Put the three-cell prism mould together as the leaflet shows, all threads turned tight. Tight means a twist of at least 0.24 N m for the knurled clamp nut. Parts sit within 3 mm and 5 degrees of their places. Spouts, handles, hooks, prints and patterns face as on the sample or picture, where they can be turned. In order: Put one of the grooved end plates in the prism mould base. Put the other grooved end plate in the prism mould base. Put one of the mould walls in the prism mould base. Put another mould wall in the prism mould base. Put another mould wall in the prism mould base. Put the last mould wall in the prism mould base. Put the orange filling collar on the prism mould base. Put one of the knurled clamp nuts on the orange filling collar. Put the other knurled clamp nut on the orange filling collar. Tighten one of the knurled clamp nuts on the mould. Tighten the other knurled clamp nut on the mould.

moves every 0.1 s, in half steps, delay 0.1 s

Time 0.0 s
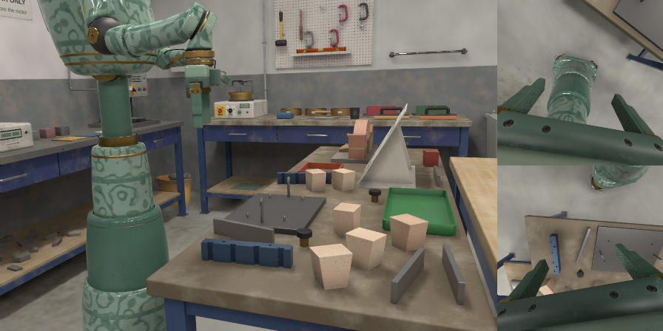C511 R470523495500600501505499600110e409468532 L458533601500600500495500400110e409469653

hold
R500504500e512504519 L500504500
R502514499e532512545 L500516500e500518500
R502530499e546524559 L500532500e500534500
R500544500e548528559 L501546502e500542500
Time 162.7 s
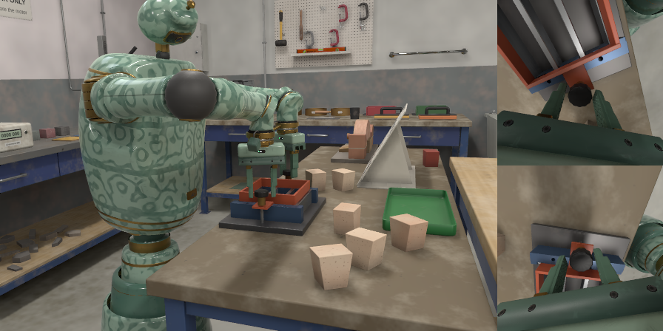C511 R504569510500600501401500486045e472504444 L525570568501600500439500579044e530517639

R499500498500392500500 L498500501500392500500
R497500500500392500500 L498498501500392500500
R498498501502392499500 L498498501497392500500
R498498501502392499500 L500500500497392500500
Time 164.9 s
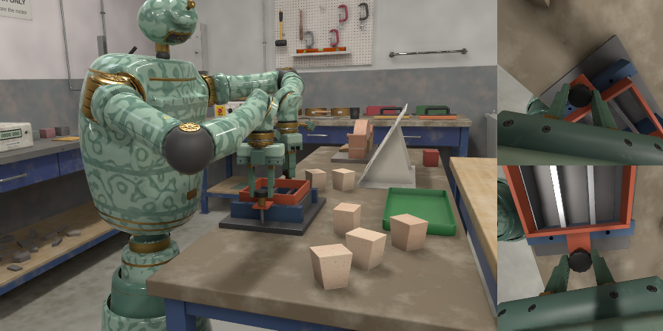C511 R504569510500600502598501478035e470528446 L525570568501600500530499405034e531500638

hold
R502500499499546498500e503492498 L498500501501544502500
R502500499499590498500 L498500501503588500500
R502500499497608500500 L498500501503606500500
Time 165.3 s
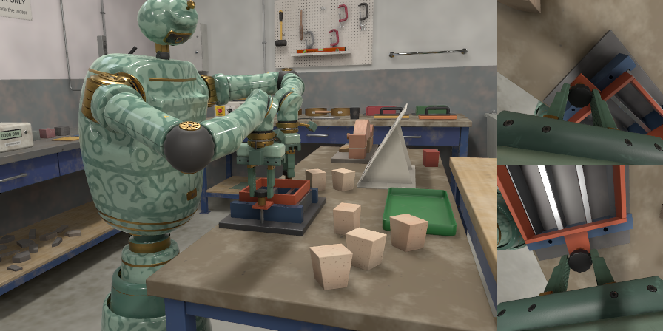C511 R504569510500600502591501458035e470528446 L526570568501600499509499400034e531500638

R502500499497610500500 L498500501503608500500
R502500499499610498500 L498500501503610500500
R502498499499610498500e502472496 L498500501504610499500
R500498500498610501500 L498500501504608499500e500528500
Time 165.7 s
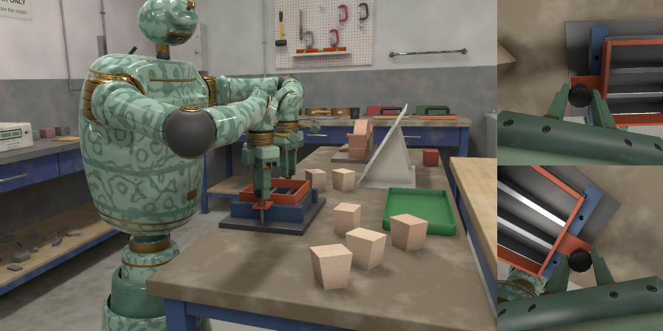C511 R504569510500600501534501406035e471521444 L525570567500600499435499424034e531505639

R500498500498610501500 L500500503503608498500
R500498500498612501500 L500500503503610498500
R500498500497610500500 L500500503503610498500
R500498500498608501500 L500500503502608496500
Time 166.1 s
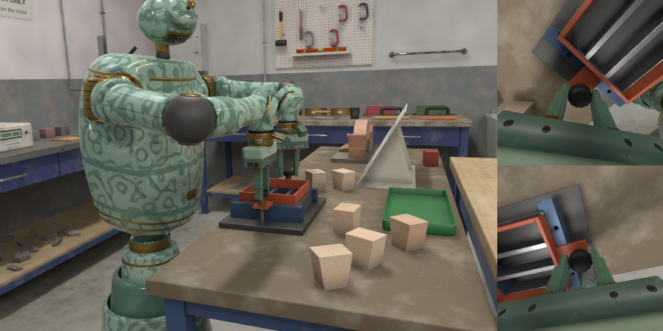C511 R504569509500600502455501411035e471514444 L525570567499600499400499494034e531511639

R500498500498608501500 L500500503500608497500
R500498500498610501500 L501500502500610497500
R500498500498610501500 L501500502500610497500
R501498502498608501500e506474505 L501500502500608497500e496530501
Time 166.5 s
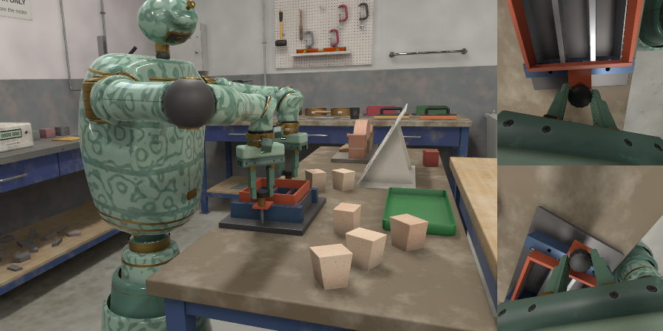C511 R504570509501600502405501470035e471507443 L525570567499600500426499567034e530515639

R501498502500608503500 L501500502500608497500
R503498500500608503500 L501500502500608497500
R503498500500608503500 L503500500499608498500
R503498500500608503500 L503500500500606500500
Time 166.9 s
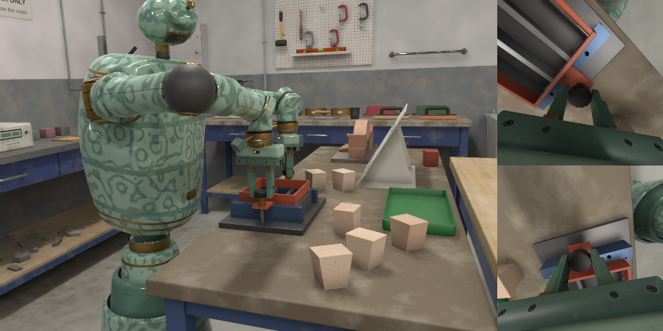C511 R504570509501600501412501548035e472502444 L525570568500600500497500600034e530521639

R503498500501608502500 L503500500500606500500
R503498500501608502500 L503500500500608500500e494532495
R503498500503608500500 L502500499502608499500
R504498499503608500500 L502500499502608499500
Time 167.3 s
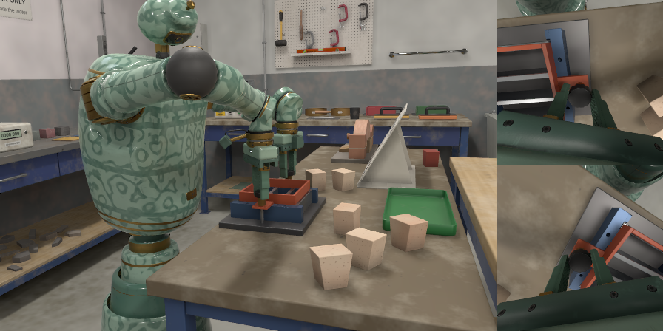C511 R503570509500600500473500596035e473494446 L525570568500600500569500572034e528526639

R504498499503608500500 L502500499502608499500
R504498499502608499500 L502500499502608499500e491532492
R504498499502602499510 L500500497502600499510
R504498499502564499500 L500500497499564498500
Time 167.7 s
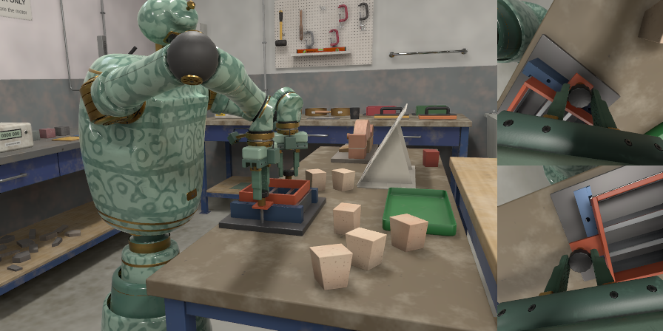C511 R504570510500600500549500587040e473488449 L525570568500600500600500501034e527533638

R500498500502524499500 L499500498
hold
hold
hold
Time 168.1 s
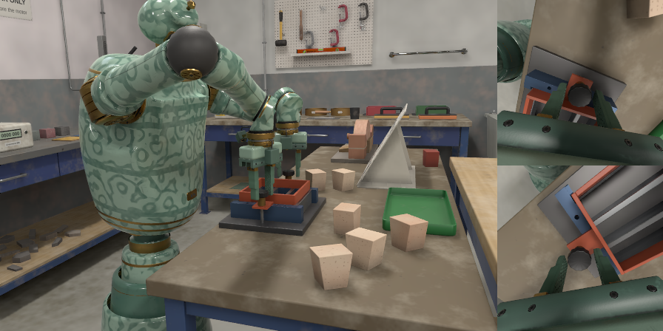C511 R504570509500600501565499576045e473485450 L525570568501600500598499482044e526535637

R500500500500456500500 L500498500500456500500
R500500500500410500500 L500498500500412500500
R499500498500392500500 L500498500500392500500e508472507
R498500501499392498500 L498500501500392500500
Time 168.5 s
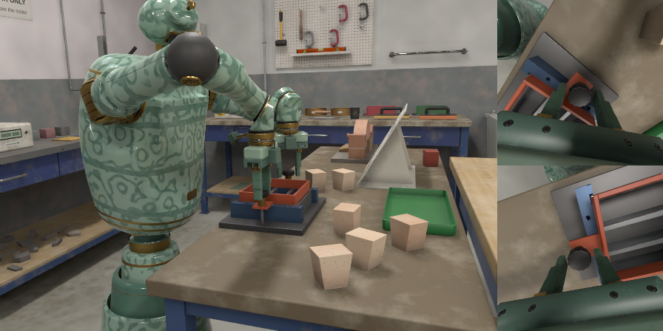C511 R504570509500600501529499596045e473488448 L526570568501600500597499523044e527532637

R498500501499392498500 L498500501500392500500
R498500501500392500500 L500498500497392500500
R500498500500392500500e498536491 L500498500497392500500
R500498500500392500500 L498498501500392500500
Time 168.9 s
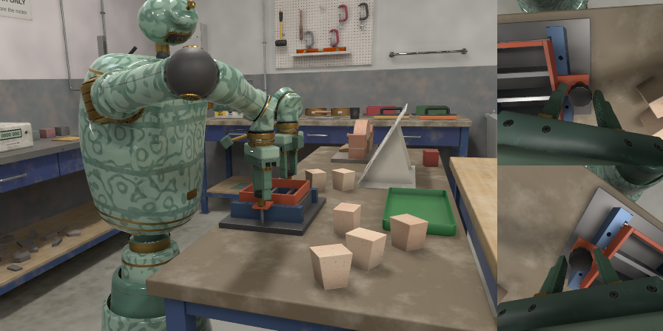C511 R504570509500600501452499587045e473494446 L526570568501600500551500586044e529526639

R498500501500392500500 L498498501500392500500
R498500501502392499500 L500500500498392501500e504480502
R498500501502392499500 L500500500497392500500
R499500498499392498500 L498498501500392500500
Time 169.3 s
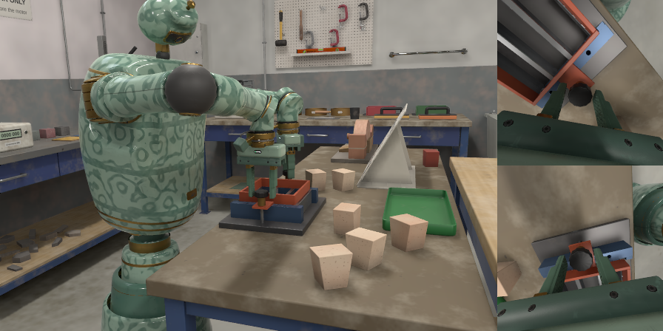C511 R504569509500600502404500526045e472502444 L526571568500600500474500597044e530520639

R499500498499392498500 L497498500500392500500
R498500501500394500500 L497498500498392501500
R498500501500392500500 L500498500497392500500
R498498501500392500500 L501498502499392498500e502482499
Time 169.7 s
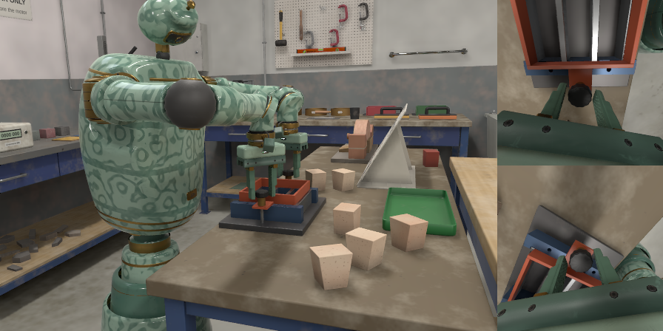C511 R504570509500600501414500449045e472508444 L525570568500600500412500548044e531515639

R498498501502392499500 L500500500500392500500
R500500500502392499500 L497500500498392501500
R500500500499392498500e497538502 L500498500498392501500
R498500501499392498500 L498498501500392500500
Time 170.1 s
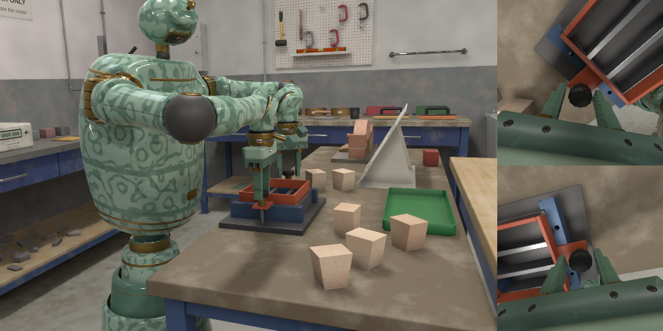C511 R504569509500600501486501401045e471516444 L525570568500600500408500461044e531509639

R498500501500392500500 L498500501500392500500
R499500498500394500500 L500500500499392498500
R498500501502392499500 L500498500497392500500
R498500501502392499500 L498498501497394500500
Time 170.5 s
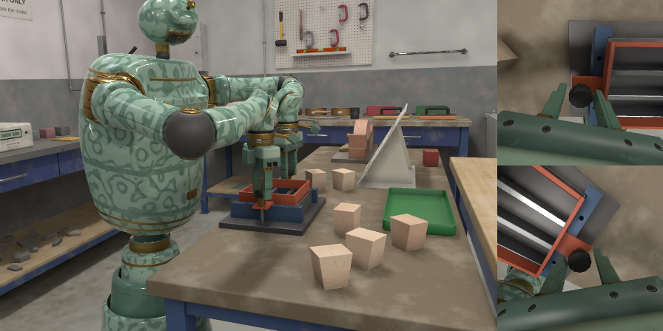C511 R504570509500600501553501415045e471521445 L526570568501600500455501411044e531505638

R498500501500392500500 L498498501498392501500
R500500500499400498500e497532510 L500498500500400500500
R500500500500436500500 L500498500500436500500
L497500500499476498500
